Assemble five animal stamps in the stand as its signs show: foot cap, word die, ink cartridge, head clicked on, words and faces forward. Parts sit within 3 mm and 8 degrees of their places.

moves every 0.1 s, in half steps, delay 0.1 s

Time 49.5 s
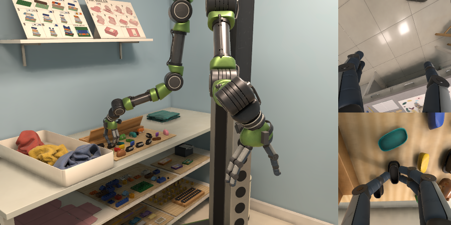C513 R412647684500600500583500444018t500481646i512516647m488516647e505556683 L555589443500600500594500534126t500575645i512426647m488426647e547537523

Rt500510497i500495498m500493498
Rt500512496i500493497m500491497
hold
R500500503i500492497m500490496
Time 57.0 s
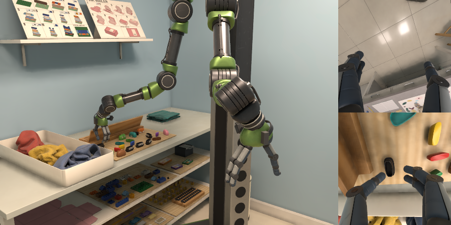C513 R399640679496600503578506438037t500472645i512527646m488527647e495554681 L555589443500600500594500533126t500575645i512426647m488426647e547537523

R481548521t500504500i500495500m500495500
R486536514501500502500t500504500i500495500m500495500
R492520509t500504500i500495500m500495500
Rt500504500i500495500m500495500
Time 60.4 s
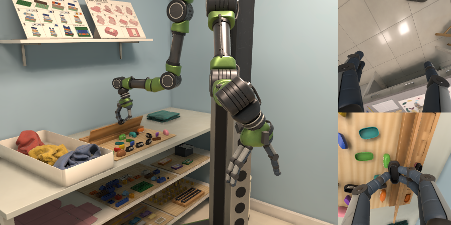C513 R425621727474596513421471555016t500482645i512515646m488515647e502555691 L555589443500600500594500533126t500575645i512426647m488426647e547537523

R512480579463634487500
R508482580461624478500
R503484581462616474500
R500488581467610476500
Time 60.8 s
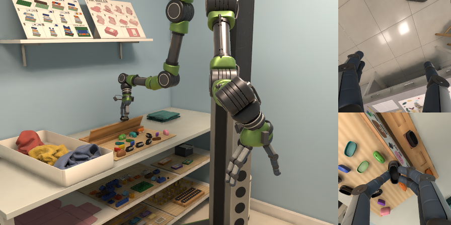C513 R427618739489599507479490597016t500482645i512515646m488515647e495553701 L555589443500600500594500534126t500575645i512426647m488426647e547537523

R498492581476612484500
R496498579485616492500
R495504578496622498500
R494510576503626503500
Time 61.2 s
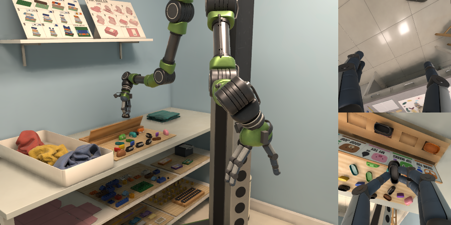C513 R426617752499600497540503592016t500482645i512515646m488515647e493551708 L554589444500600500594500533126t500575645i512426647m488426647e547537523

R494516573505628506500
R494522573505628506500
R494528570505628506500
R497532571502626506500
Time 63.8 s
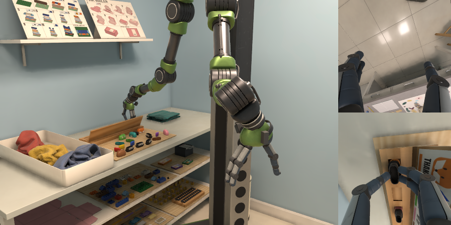C513 R426640783495600505580508440015t500482645i512515646m488515647e494551709 L555589443500600500594500533126t500575645i512426647m488426647e547537523

hold
hold
hold
R501502502t500505499i500496499m500496499
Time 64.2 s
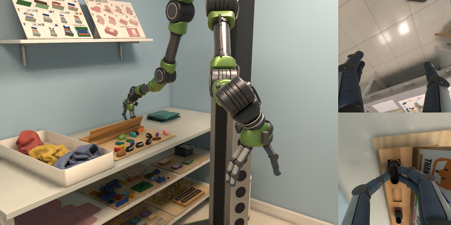C513 R426640783494600505580508440015t500482645i512515646m488515647e494551710 L555589443500600500594500533126t500575645i512426647m488426647e547537523

R501498502t500501500i500500501m500499500
Rt500499500i500502500m500502500
R503496500t500497500i500503500m500503500
R503484500t500496499i500504499m500504499
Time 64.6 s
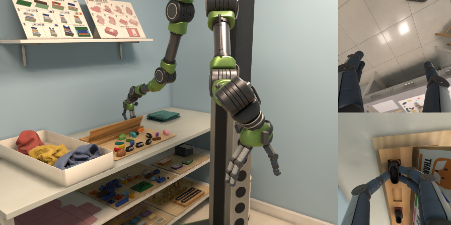C513 R426640783495600505580507440019t500480645i512517647m488517647e494551709 L554589443500600500594500533126t500575645i512426647m488426647e547537523

R502466499500496500500t500494500i500506500m500507500
R504444489500476497500t500497500
R506428474500448497500
R510424450497420497500i500502500
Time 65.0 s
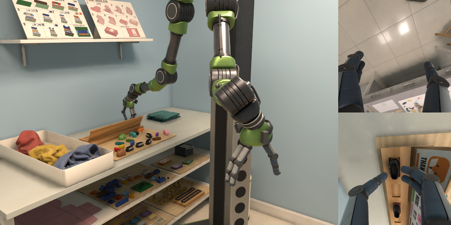C513 R426633782495600505586507449030t500476645i512522647m488523647e497552707 L554589443500600500594500533126t500575645i512426647m488426647e547537523

R513432429497400497500t500499500
R514444412497388497500
R518458401497382497500
R520472394499380496500
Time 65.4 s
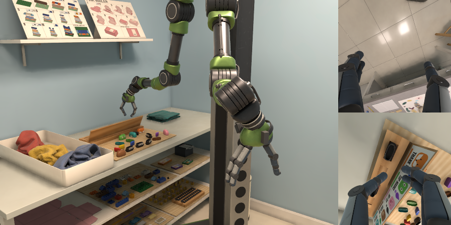C513 R429623769496600502600504503031t500475645i512523647m488523647e501554702 L555589443500600500594500534126t500575645i512426647m488426647e547537523

R520484391499380496500
R522496390499380496500
R523504388499382496500
R525514390499382496500
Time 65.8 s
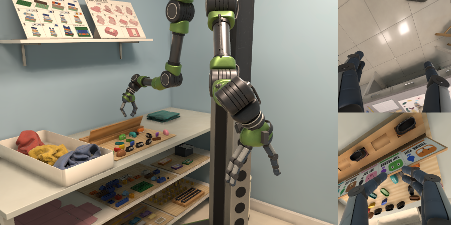C513 R431621751498600501577501564031t500475645i512523647m488523647e503555698 L554589443500600500594500533126t500575645i512426647m488426647e547537523

R525522390500382497500
R526532391500380497500
R526536391500382497500
R524538393503382497500
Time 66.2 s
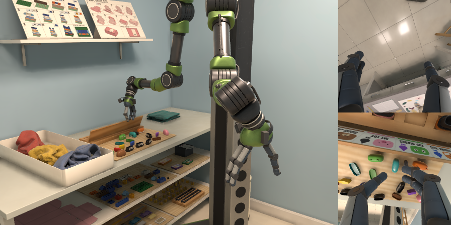C513 R435626733499600502522499597031t500475645i512523647m488523647e504555694 L554589443500600500594500533126t500575645i512426647m488426647e547537523

R524540393503382500500
R524538396504382502500
R524538396505384503500
R524538396505384506500
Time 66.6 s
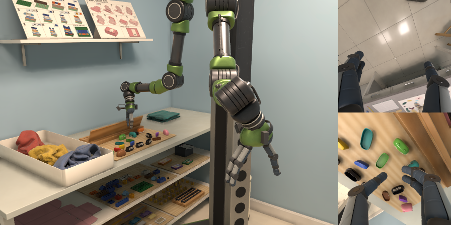C513 R438632716497600504459495591031t500475645i512523647m488523647e506556689 L554589443500600500594500533126t500575645i512426647m488426647e547537523

R523536397505386506500
R521534404503394503500
R518530414500408500500
R514526433497436497500
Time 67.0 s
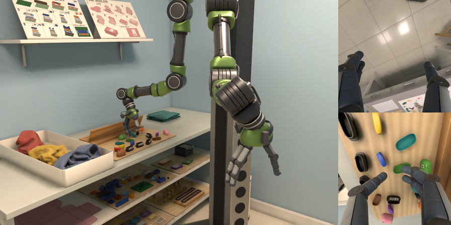C513 R441637700493600503415492552031t500475645i512523647m488523647e510556686 L555589443500600500594500533126t500575645i512426647m488426647e547537523

R511518454
R506510476497486497500
hold
R502502499
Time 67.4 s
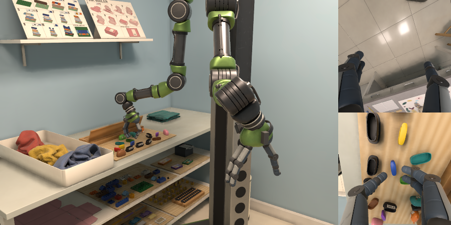C513 R442640694494600501408494538031t500475645i512523647m488523647e510557685 L554589443500600500594500533126t500575645i512426647m488426647e547537523

hold
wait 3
R500518503500500497500t500504500i500495500m500495500
R500536503499500493500
R500546503499498490500t500504500i500495500m500495500
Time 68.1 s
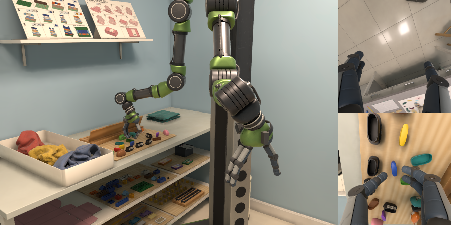C513 R442641694495600501408495538028t500477645i512521647m488522647e508556685 L555589443500600500594500533126t500575645i512426647m488426647e547537523

R500542503499498490500t500504500i500495500m500494500
R500526503t500504500i500495500m500495500
Rt500504500i500495500m500494500
R501504502499500498500t500504500i500495500m500494500
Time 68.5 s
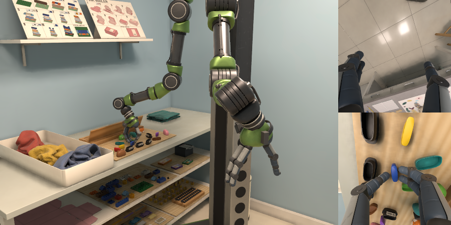C513 R442647694500600501407500537017t500482645i512516647m488515647e503556686 L554589443500600500594500533126t500575645i512426647m488426647e547537523

Rt500504500i500495500m500494500
Rt500502501i500495500m500494500
Rt500501499i500498499m500498499
Rt500505498i500497498m500496498
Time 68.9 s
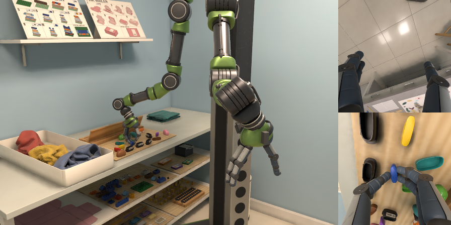C513 R442647694500600500407500537011t500483646i512512647m488511648e503556686 L555589443500600500594500534126t500575645i512426647m488426647e547537523

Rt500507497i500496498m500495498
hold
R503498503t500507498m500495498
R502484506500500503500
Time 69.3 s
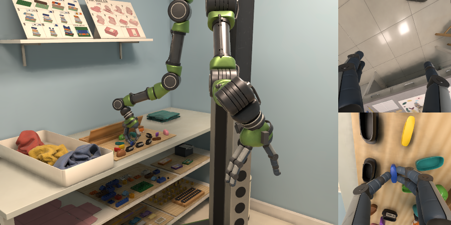C513 R442648694500600500407500537010t500484645i512512647m488511647e503556686 L554589443500600500594500533126t500575645i512426647m488426647e547537523

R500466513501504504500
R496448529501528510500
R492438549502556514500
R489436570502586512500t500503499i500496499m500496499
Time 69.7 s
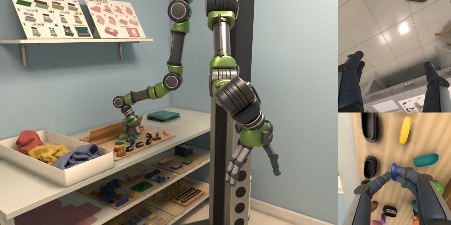C513 R442642696497600501410497544002t500489644i512509646m488507646e507556686 L554589443500600500594500533126t500575645i512426647m488426647e547537523

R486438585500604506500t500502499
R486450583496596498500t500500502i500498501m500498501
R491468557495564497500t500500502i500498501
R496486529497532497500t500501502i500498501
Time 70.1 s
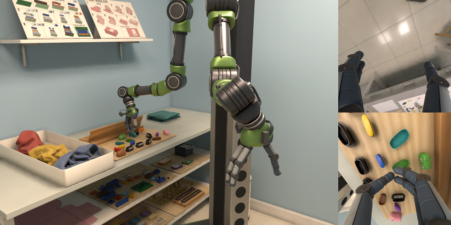C513 R440633708495600503444495583000t500491644i512506646m488505646e508556687 L555589443500600500594500534126t500575645i512426647m488426647e547537523

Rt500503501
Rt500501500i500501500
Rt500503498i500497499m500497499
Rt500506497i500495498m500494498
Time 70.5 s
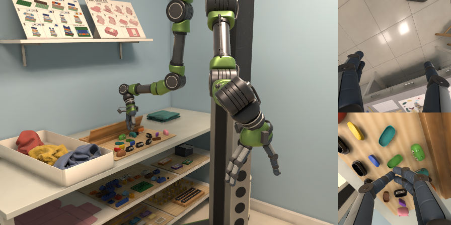C513 R439632710496600503451496587000t500493645i512505646m488504646e508556688 L554589443500600500594500533126t500575645i512426647m488426647e547537523

R502502499t500505498m500496499
R504508486t500497500i500504500m500504500
R508518472500492500500t500487501i500515501m500515501
R511526454500470500500t500482501i500520501m500520501
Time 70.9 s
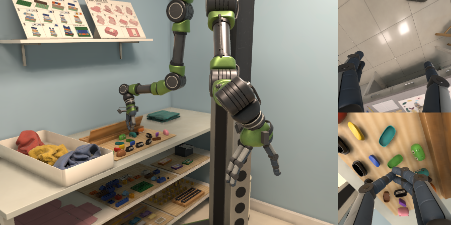C513 R439632709496600503451496587000t500493644i512505646m488504646e509556687 L555589443500600500594500534126t500575645i512426647m488426647e547537523

R515532443499446498500
R516534439499428498500
R515532443499426498500
R511526457499442498500
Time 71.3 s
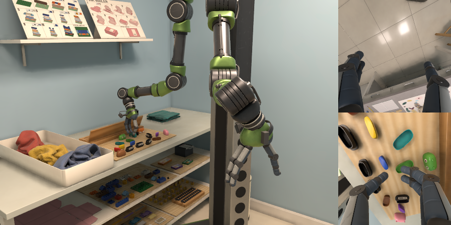C513 R441637700496600502429496570029t500476645i512523647m488522647e509556686 L555589443500600500594500533126t500575645i512426647m488426647e547537523

R507518471500462500500
hold
R503504495500492500500
hold
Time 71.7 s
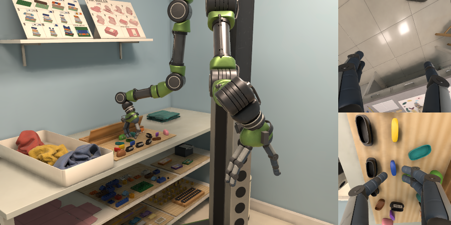C513 R442640695496600501415496553031t500476645i512523647m488523647e509556686 L554589443500600500594500533126t500575645i512426647m488426647e547537523

hold
hold
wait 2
R501518502500500497500t500505500i500495500m500494500
R500534500499498496500
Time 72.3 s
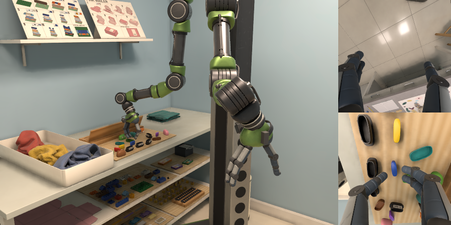C513 R442641695497600501415497552029t500477645i512523647m488522647e509556686 L555589443500600500594500533126t500575645i512426647m488426647e547537523

R498542501498498494500t500505500i500495500m500494500
R498538501498498494500t500505500i500495500m500494499
R500526503t500505500i500495500m500494500
Rt500505500i500495500m500494500
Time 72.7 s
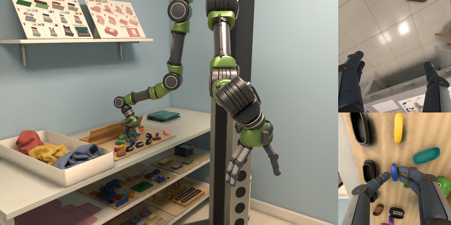C513 R442647695500600500414500552015t500483645i512516647m488515647e504556687 L554589443500600500594500534126t500575645i512426647m488426647e547537523

Rt500505500i500495500m500495500
Rt500501500i500495500m500499500
Rt500501499i500499499m500498499
Rt500505498i500497498m500495498
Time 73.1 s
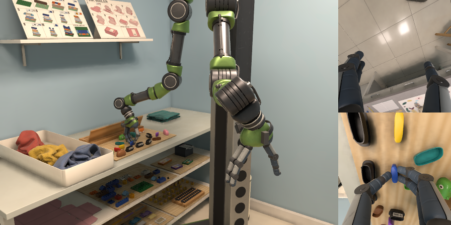C513 R442648695500600500414500552011t500485646i512513647m488513647e503556687 L555589443500600500594500534126t500575645i512426647m488426647e547537523

Rt500508497i500496498m500493497
hold
R500492503m500494498
R501476507
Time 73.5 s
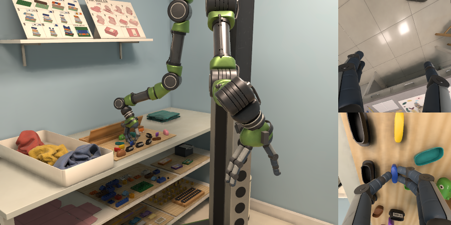C513 R442648695500600500414500552010t500486645i512513646m488512647e503556687 L554589443500600500594500533126t500575645i512426647m488426647e547537523

R498458520500514503500
R494444536502538506500
R489436559502566506500
R487436577500588503500
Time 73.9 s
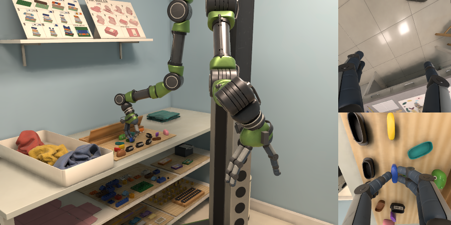C513 R441640699498600501424498565010t500486645i512513646m488512647e507556687 L555589443500600500594500533126t500575645i512426647m488426647e547537523

R483438591499602498500
R479442596497610497500
R478448600497612497500
R480452603499614498500
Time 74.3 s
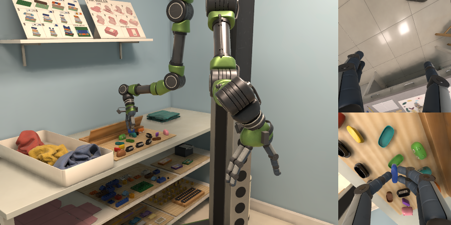C513 R438630714499600501472499596010t500486645i512513646m488512647e507556689 L555589443500600500594500534126t500575645i512426647m488426647e547537523

R481456605500614500500
R481458605500614500500
R480460606502614499500
R478464607502614499500
